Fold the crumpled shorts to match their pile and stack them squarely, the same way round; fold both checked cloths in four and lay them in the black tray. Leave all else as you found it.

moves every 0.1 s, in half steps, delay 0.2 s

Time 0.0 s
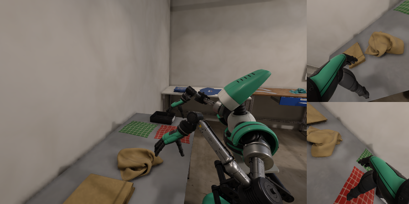C517 R535607519500600501402500522096t515488623i521606624m504606625r487607622l472604602e601588582 L512608407500600500598500479096t515512623i521394624m504394625r488393622l472396602e579610349

hold
L502498495501502502500
L504494490502508506500
L507490480506514509500e550480473
R502498499 L508486477506518510500e550490475
L509484475507522512500
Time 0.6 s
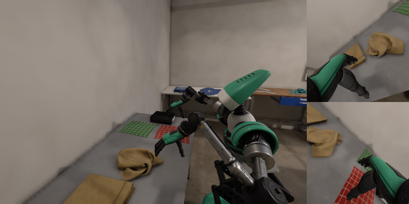C517 R535607519500600501402500522096t515488623i521606624m504606625r487607622l472604602e601588582 L512608406498600501597502476096t515512623i521394624m504394625r488393622l472396602e581609348

L510484470508524514500
L509486464508524514500
L511484463506524515500
L512482465506524515500
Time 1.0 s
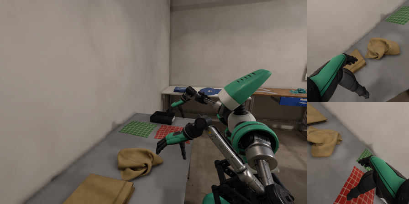C517 R535607519500600501402500522096t515488623i521606624m504606625r487607622l472604602e601588582 L513605402491599506592511463096t515512623i521394624m504394625r488393622l472396602e588613346

L513482467508524514500
L510484466508524514500
L508484467506524515500
L509486468505522513500
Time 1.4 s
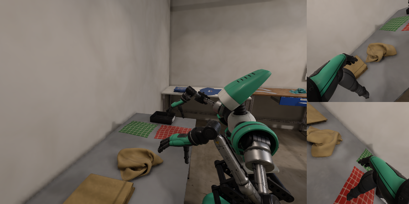C517 R535607519500600501402500522096t515488623i521606624m504606625r487607622l472604602e601588582 L515601394481597515582524448096t515512623i521394624m504394625r488393622l472396602e587627350

L507488475504518511500
L507492484505514507500
L503494492
hold
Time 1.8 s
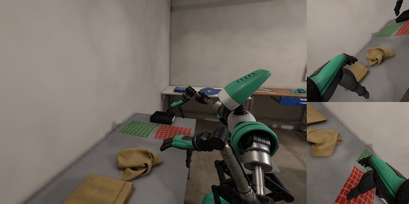C517 R535607519500600501402500522096t515488623i521606624m504606625r487607622l472604602e601588582 L517598389475594522571534438096t515512623i521394624m504394625r488393622l472396602e587632353

hold
hold
B501500500
B505502500
B512505500
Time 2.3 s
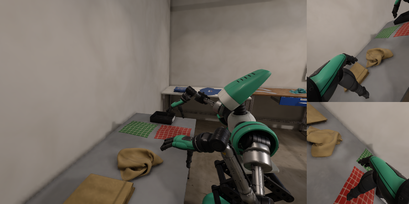C517 R535607519500600501402500522096t515488623i521606624m504606625r487607622l472604602e601588582 L517598388475594523569534437096t515512623i521394624m504394625r488393622l472396602e586632353

B520509500
L493504499500500500500 B527511500
B533513500
B537515500
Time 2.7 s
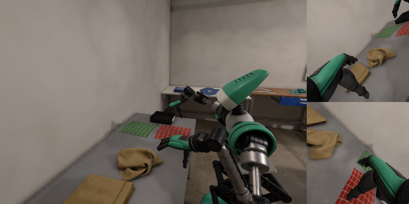C517 R530606518499600501402499522096t515488623i521606624m504606625r487607622l472604602e597588582 L512598387475594523569534437096t515512623i521394624m504394625r488393622l472396602e582632352

B539517500
B540517500
B540516500
B539516500
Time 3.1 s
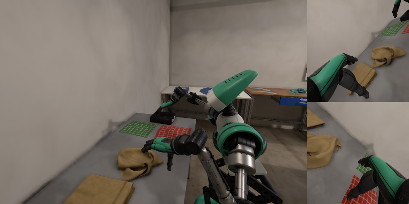C517 R513607516500600501402500522096t515488623i521606624m504606625r487607622l472604602e582588579 L495598384475594523569534437096t515512623i521394624m504394625r488393622l472396602e567632349

B536515500
B531513500
B525510500
B518507500
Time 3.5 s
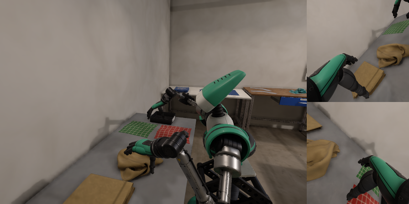C517 R497607513500600501402500522096t515488623i521606624m504606625r487607622l472604602e565588576 L479598382475594523569534437096t515512623i521394624m504394625r488393622l472396602e550632346

B511504500
hold
hold
hold
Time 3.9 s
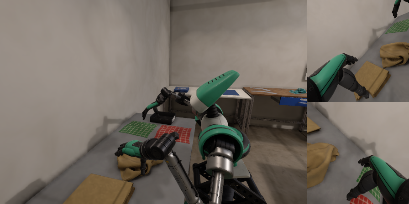C517 R490607511500600501402500522096t515488623i521606624m504606625r487607622l472604602e557588574 L472598380475594523569534437096t515512623i521394624m504394625r488393622l472396602e542632345

hold
hold
R483506494500502500500t500501501i500499501m500498500r500498500l500499501
R469514487500504500500t500507501i500493501m500493500r500493500l500495503
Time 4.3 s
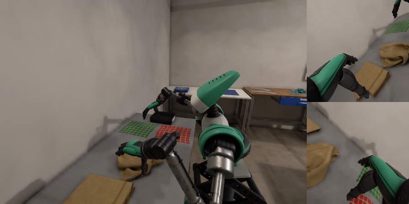C517 R491606511500600501402499522096t515488623i521606624m504606625r487607622l472604602e557588575 L472598380474594523569534437096t515512623i521394624m504394625r488393622l472396602e542632345

R449526475500508500500t500511501i500488501m500488500r500488500l500492504
R434534470500512500500t500515501i500486501m500488500r500488500l500492504
R428544466500512500500t500513500i500488500m500488500r500488500l501492504
R429548468500512500500t500512500i500489500m500488500r500488500l501493503
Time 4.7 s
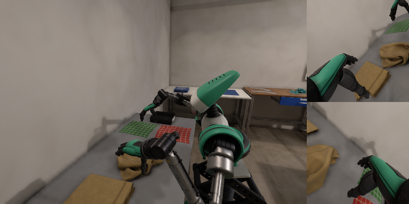C517 R483610508500600501403500525085t515496624i521596626m504597625r488597622l472598606e552589572 L472598380475594523569534437096t515512623i521394624m504394625r488393622l472396602e542632345

R433554469498512501500t500506500i500490500m500488500r500489500l501490502
R438558469498514501500t500507500i500496500m500495500r500495500l500495501e457516457
R444564469499514503500t500501500i500501500r500496500l500495500e461514457
R451566468501514502500t500508500i500498500m500499500l499497500
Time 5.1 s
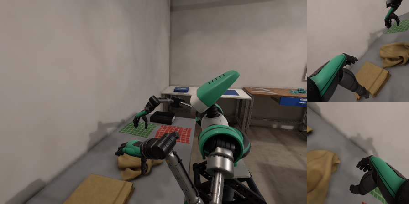C517 R469620502501600500406501534058t515509624i521582626m504583625r488583622l473587609e541591563 L472598380475594523569534437096t515512623i521394624m504394625r488393622l472396602e542632345

R457572468501512502500t500501500i500498500m500498500l500498500
R462576470498510501500t500504500l500498500
R468580474498506501500t500499500l500499500
R473578476500506500500m500499500
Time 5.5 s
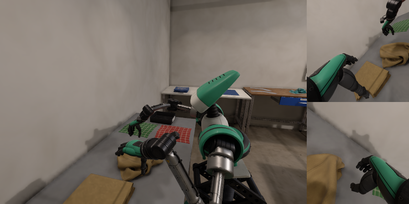C517 R459634495501600500409500542052t515514624i521581626m504581625r488581622l472584609e534595554 L472598380475594523569534437096t515512623i521394624m504394625r488393622l472396602e542632345

R482566481501504502500e486524476
R488550486501504502500e491516482
R495526493
hold
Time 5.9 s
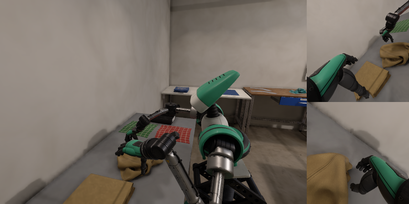C517 R454648491501600500411500545052t515514624i521581626m504580625r488581622l472583609e529602548 L472598380475594523569534437096t515512623i521394624m504394625r488393622l472396602e542632345

hold
hold
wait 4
R503522501
R503546501
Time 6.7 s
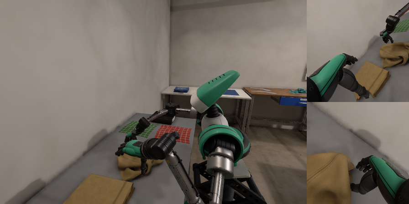C517 R453651490500600500411500546052t515514624i521581626m504580625r488581622l472583609e529603546 L472598380475594523569534437096t515512623i521394624m504394625r488393622l472396602e542632345

R505564502
R503558503
R503538501498500501500
R500514500
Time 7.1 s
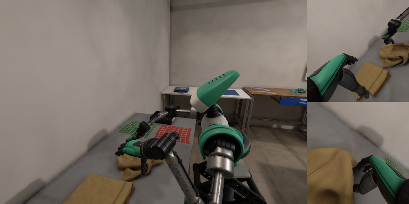C517 R454660491500600500411500546052t515514624i521581626m504580625r488581622l472583609e529606547 L472598380475594523569534437096t515512623i521394624m504394625r488393622l472396602e542632345

hold
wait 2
R500502500
R500506500
R501510497
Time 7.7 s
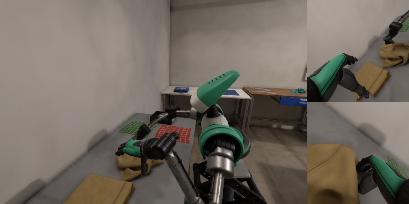C517 R454663491500600499411500546052t515514624i521581626m504580625r488581622l472583609e530609547 L472598380475594523569534437096t515512623i521394624m504394625r488393622l472396602e542632345

R501512497
R499512498e499498496
R500500500500500500500
hold
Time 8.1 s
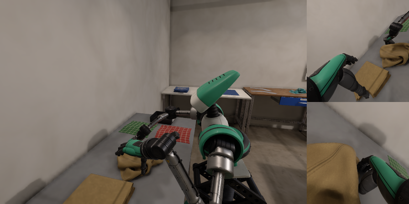C517 R454664491500600499411500546051t515514624i521580626m504580625r488581622l472583609e530610547 L472598380475594523569534437096t515512623i521394624m504394625r488393622l472396602e542632345

R501500502
hold
hold
hold
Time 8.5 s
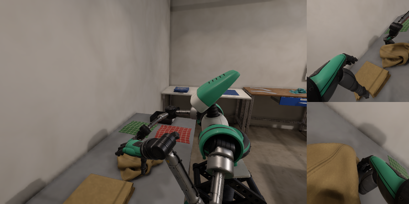C517 R454664491499600499411500546051t515514624i521580626m504580625r488581622l472583609e529609547 L472598380475594523569534437096t515512623i521394624m504394625r488393622l472396602e542632345

hold
R500502500
R502504499502500499500
hold
Rt500499500
R500506500
Rt500501500i500499500m500499500r500499500
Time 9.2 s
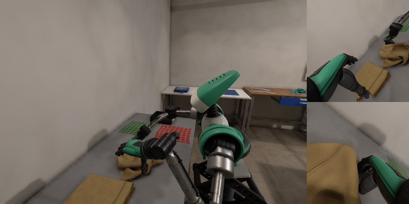C517 R454664491499600500411499546052t515514624i521581626m504580625r488581622l472583609e529609546 L472598380475594523569534437096t515512623i521394624m504394625r488393622l472396602e542632345

Rt500502500r500495500l500495500
R501506502499500498500t501512499i500494500m500497500r500494500
Rt501521497i500490499m500495499l500495500
Rt502525495i500486498m500493499r500497500l500497500
R502506499t502524493i500484497m500491498r500496500l500495500
Rt501514496m500492499r500494500l500494500
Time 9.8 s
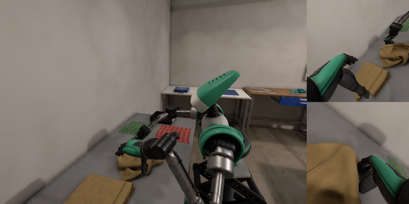C517 R454664491500600500411500546040t516523624i521578625m504577625r488575622l472578609e529609546 L472598380475594523569534437096t515512623i521394624m504394625r488393622l472396602e542632345

Rt500506499i500492499m500493500r500493500l500493500
Rt499499501i500496500r500493500l500494500
R502504499t499495503i500498501r500494500l500495500
Rt499493503i500500501m500499501r500495500l500495500
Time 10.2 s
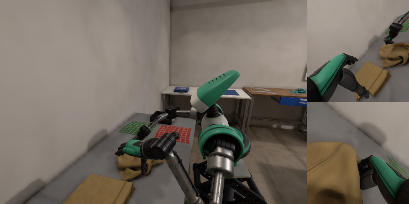C517 R454665491500600500411500546009t517542619i521564623m504568623r488569622l472571609e529609546 L472598380475594523569534437096t515512623i521394624m504394625r488393622l472396602e542632345

R502506499t499493503
Rm500499501r500497500l500497500
Rt500496501r500499500l500499500
Rt500495502i500503501m500501501r500502500l500502500
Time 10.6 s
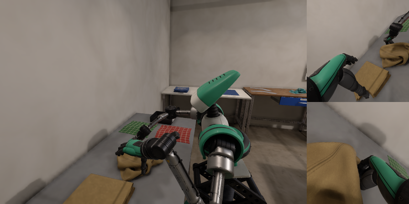C517 R454664491499600500411499546014t515536622i521564624m504566624r488563622l472565609e529609546 L472598380475594523569534437096t515512623i521394624m504394625r488393622l472396602e542632345

Rt500498501r500501500l501500500
Rt500503500i500500501m500500501r500499500
R502506499t501507498i500497499m500498499l500498500
Rr500498500l500498500
Rt501513496i500492498m500495499r500498500
Rt502517493i499490497m500495499
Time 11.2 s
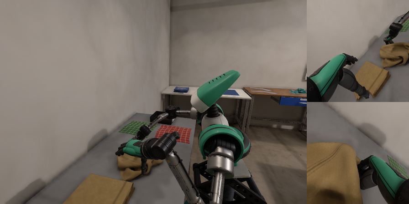C517 R454664491500600500411500546012t516537623i521563625m504565625r488561622l473564609e529609546 L472598380475594523569534437096t515512623i521394624m504394625r488393622l472396602e542632345

Rt503522490i499486496m500493498
Rt503520490i499487495m500494498r500499500l500498500
Ri500486495r500499500
R501506502t503519490r500498500l500498500
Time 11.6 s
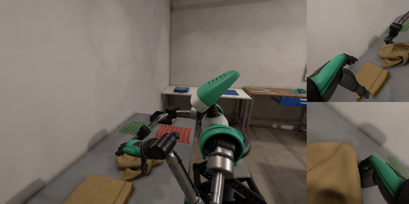C517 R454665490500600500411500546000t516546620i521560624m504560623r488560622l473562609e529609546 L472598380475594523569534437096t515512623i521394624m504394625r488393622l472396602e542632345

Ri499485495m500496499l500498500
Rr500498500
Rt503519491i498484495
Rt504519490r500498500l500499500
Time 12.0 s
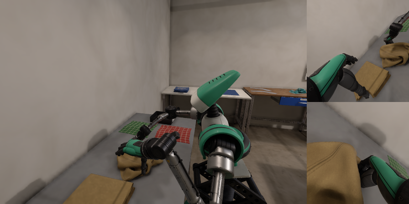C517 R454664491500600500411500546000t515547620i521561624m504555622r488558622l473560609e529609546 L472598380474594523569534437096t515512623i521394624m504394625r488393622l472396602e542632345

Rt504520490i499483494m501498500l500498500
Rr500498500
Rt504521489m500498499
Ri500482494m500497499l500499500
hold
R499498503500500500500
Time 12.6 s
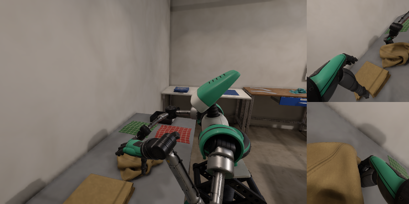C517 R454664490499600500411500546000t515547620i520561625m504553622r488555622l472557609e529609546 L472598380475594523569534437096t515512623i521394624m504394625r488393622l472396602e542632345

R500494506t504521489i498482493r500499500l500499500
R503486512499500498500i497481493
R506470519t504521489m500497499l500499500
R507454523r500499500l500499500
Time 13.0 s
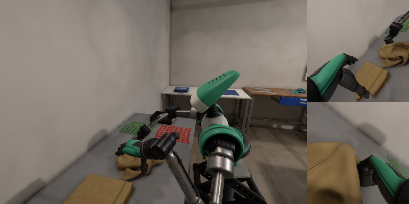C517 R454664491500600500411500546000t515548620i522560625m504553622r488554622l472556609e530609547 L472598380475594523569534437096t515512623i521394624m504394625r488393622l472396602e542632345

R505448524i500480492r500499500l500499500
R506448519502500499500t505522488i500479492m500497499l500499500
R505448517503498501500r500499500
R505446513504496505500l500499500e509472516
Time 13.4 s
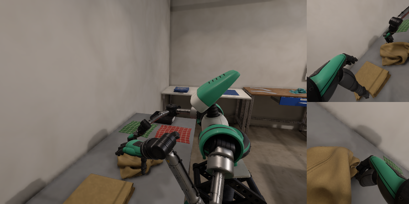C517 R455655496500600500411500546000t515549621i522560626m504552623r488553622l472555609e531606551 L472598380475594523569534437096t515512623i521394624m504394625r488393622l472396602e542632345

R505446513503496507500r500499500e511470517
R506446510504494509500m501496498
R508446510504494509500
R507446508504494509500
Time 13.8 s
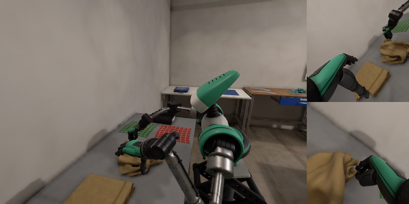C517 R456645498497600502410496544000t514549620i523560626m504552623r488552622l472554609e533601554 L472598380475594523569534437096t515512623i521394624m504394625r488393622l472396602e542632345

R505444507503494507500
R504448505505494507500
R505458502505496507500
R504470500502498506500
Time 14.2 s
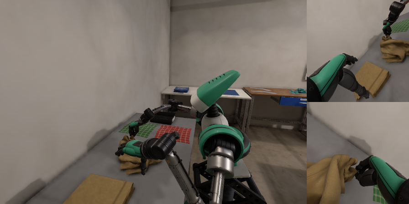C517 R457634500491599504409490540000t515549620i523560626m505552623r488552622l472554609e535597557 L472598380475594523569534437096t515512623i521394624m504394625r488393622l472396602e542632345

R503484501
hold
hold
hold
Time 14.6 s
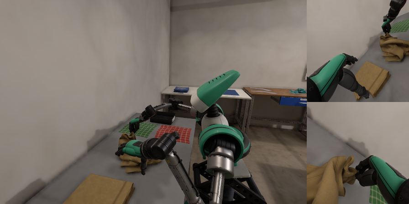C517 R458629500488599506409486538000t515549620i523560626m505552623r488552622l472554609e536595558 L472598380475594523569534437096t515512623i521394624m504394625r488393622l472396602e542632345

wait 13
R501486502501498502500
R501474504501496504500
R505456507503494507500e511478511
R507446508502494510500e514474514
R507440508503494512500
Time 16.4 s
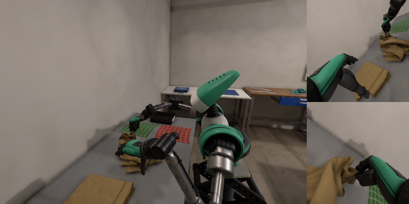C517 R458626501486599506408485536000t515549620i523560626m505552623r488552622l472554609e537594558 L472598380475594523569534437096t515512623i521394624m504394625r488393622l472396602e542632345

R507440506503492512500
R505438507504492511500
R507438506504494511500
R507438506504494511500
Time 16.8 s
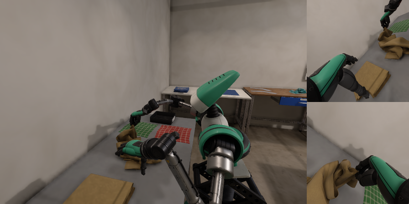C517 R459614502478597507408477532000t515549620i523560626m505552623r488552622l472554609e539590561 L472598380475594523569534437096t515512623i521394624m504394625r488393622l472396602e542632345

R506440504503492512500
R505440502503492512500e514478507
R506440500503492512500e513476506
R506440500503492514500e513478506
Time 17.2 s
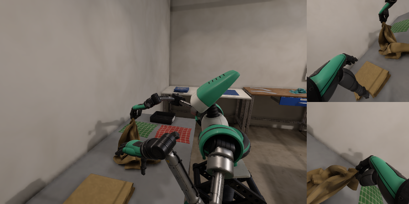C517 R459602503470595509409469526000t515550620i523560626m505552623r488552622l472554609e542586562 L472598380475594523569534437096t515512623i521394624m504394625r488393622l472396602e542632345

R506442500502492516500
R504438500502490516500
R506440500502490514500
R509440501502490514500
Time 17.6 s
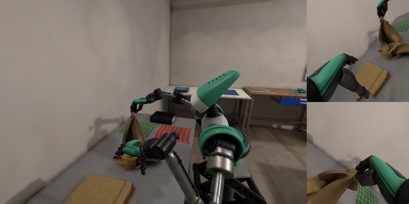C517 R460590503460591509411459520000t515550620i523560626m505552623r488552622l472554609e544582564 L472598380475594523569534437096t515512623i521394624m504394625r488393622l472396602e542632345

R508438499502492516500
R506438500502492516500e516484508
R506440500502490516500
R509440501502490516500
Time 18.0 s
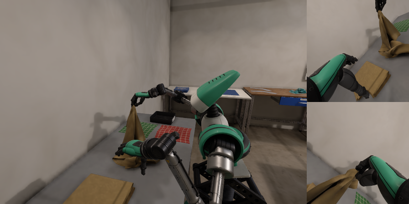C517 R461578503450587507415450514000t515550620i523560626m505552623r488552622l472554609e547580565 L472598380475594523569534437096t515512623i521394624m504394625r488393622l472396602e542632345

R509442501504492516500
R506450500503494512500
R504464500501494508500
R502480499500496504500
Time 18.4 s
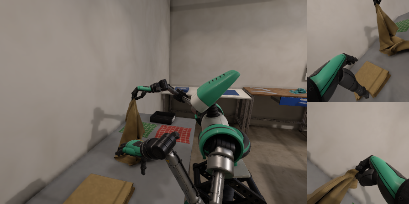C517 R462566503441581506420441507000t515550620i523560626m505552623r488552622l472554609e549578566 L472598380475594523569534437096t515512623i521394624m504394625r488393622l472396602e542632345

hold
hold
hold
hold
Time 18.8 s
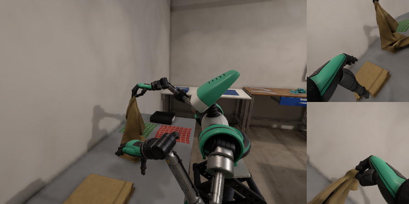C517 R462563503439579505421439506000t515550620i523560626m505552623r488552622l472554609e550577566 L472598380475594523569534437096t515512623i521394624m504394625r488393622l472396602e542632345

hold
R502500499
hold
hold
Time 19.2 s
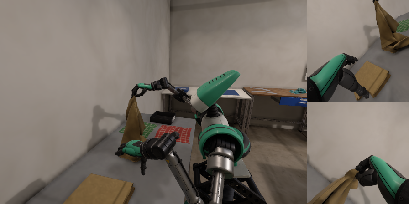C517 R462563503439579505421439506000t515550620i523560626m505552623r488552622l472554609e550577566 L472598380475594523569534437096t515512623i521394624m504394625r488393622l472396602e542632345

hold
hold
hold
hold
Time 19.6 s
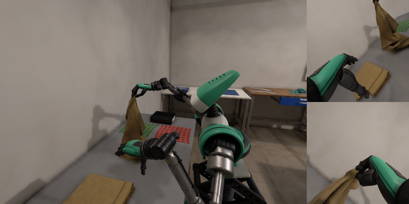C517 R462563503439579505421439506000t515550620i523560626m505552623r488552622l472554609e550577566 L472598380475594523569534437096t515512623i521394624m504394625r488393622l472396602e542632345

hold
hold
hold
hold
hold
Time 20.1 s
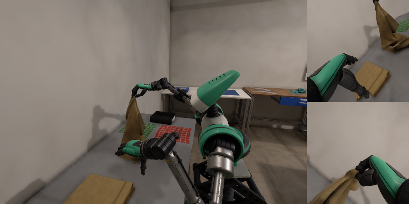C517 R462563503439579505421439506000t515550620i523560626m505552623r488552622l472554609e550577566 L472598380475594523569534437096t515512623i521394624m504394625r488393622l472396602e542632345

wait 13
R497490499501500502500 L500498504504496499500
R493482499500500504500 L497496510510492498500
R488472496500500506500 L493494516517486495500
R485466495499500509500 L490494519522482495500
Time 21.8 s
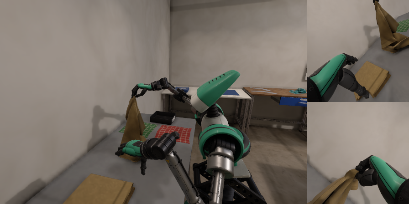C517 R462563503439579505421439506000t515550620i523560626m505552623r488552622l472554609e550577566 L472598381475594524570535438096t515512623i521394624m504394625r488393622l472396602e542632345

R483462494499500509500 L490494523524480495500
R483462494499500509500e495484487 L491494525524480495500
R483462496502500510500 L491494525526480494500
R485462495502500510500 L491492525526480494500
